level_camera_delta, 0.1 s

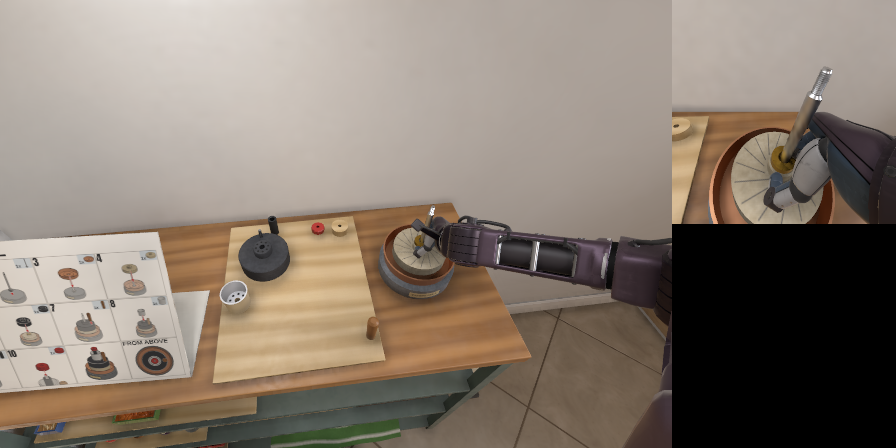R 189 561 445, -37 90 21, 49 0 87, 28, tips 13 12 90, 13 67 91, 5 37 62, -8 34 55, -18 33 49. Base. Camera 663, 0 75 67, 100 0 0

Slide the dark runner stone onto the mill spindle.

R502491499500500500501t500499500i500500500m500500500r500500500l501500501 B500500500
